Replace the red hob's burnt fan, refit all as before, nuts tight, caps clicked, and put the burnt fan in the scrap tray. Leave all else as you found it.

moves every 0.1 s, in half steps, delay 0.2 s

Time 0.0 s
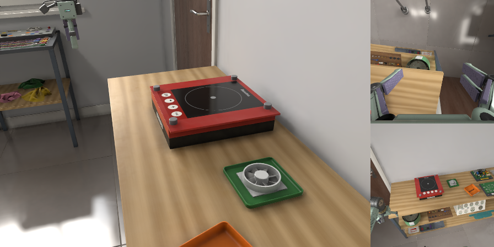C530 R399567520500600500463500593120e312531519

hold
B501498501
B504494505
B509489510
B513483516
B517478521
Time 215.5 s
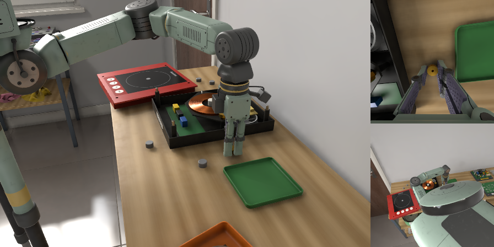C530 R527602404500600500520500402022e470539475

R483430586500414500500
R481444593500414502500
R479466603500412502500
R479488611500412502500e436496558
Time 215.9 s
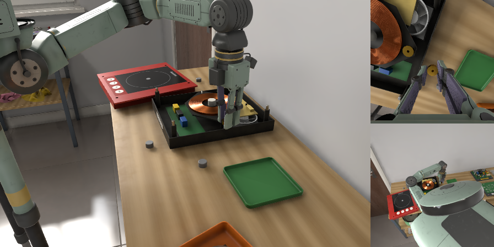C530 R524587416501600500567499426022e462530482

R479500615502412502500e438516560
R479502611502414502500e436508552
R477502615502412500500e429492546
R477504613500412500500
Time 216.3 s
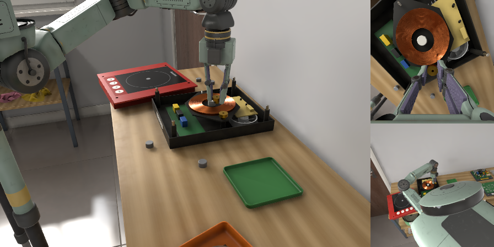C530 R519583438500600499598500480022e448528494

R477510611500412500500
R481516603500416500500
R484524584502426500500
R490528552500444500500
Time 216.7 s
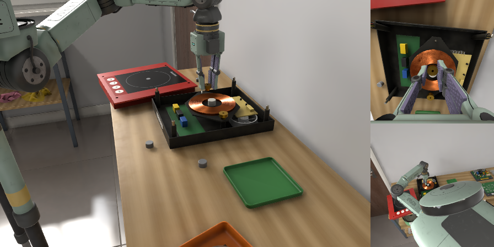C530 R515584462500600499591500542022e434526503

R495520524500470500500
R500508508500488500500
hold
hold
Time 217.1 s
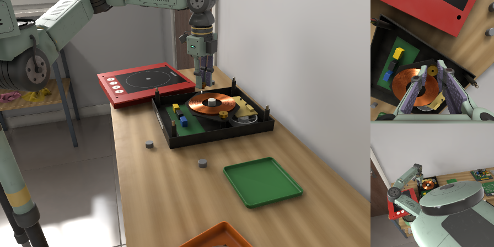C530 R512589475500600499566500575022e427525506

hold
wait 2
R498500498
R498502498
R498504498
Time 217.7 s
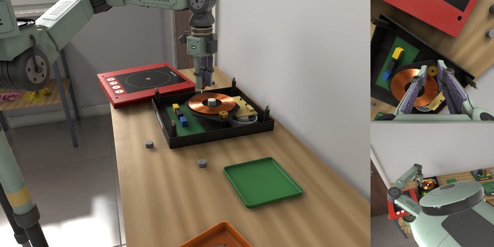C530 R512589475500600500565500576022e427525505

R498506500
R498508500
R500510500
R500510500
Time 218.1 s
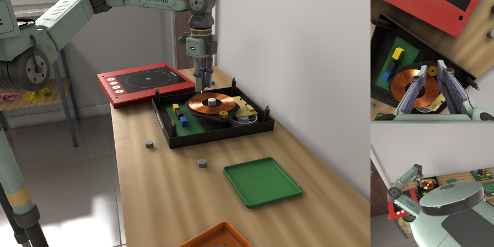C530 R512590474500600500565500576022e427525506

R500510498
R500508500
hold
R500502500500500502500
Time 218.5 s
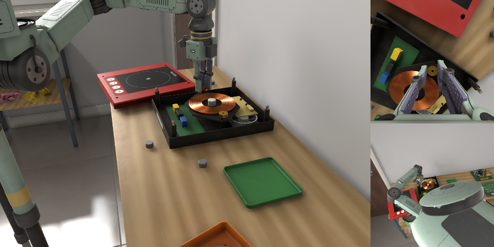C530 R512592474501600500565500576022e427526506

hold
hold
R500502500500550500500
R500502500500600500500e504532510
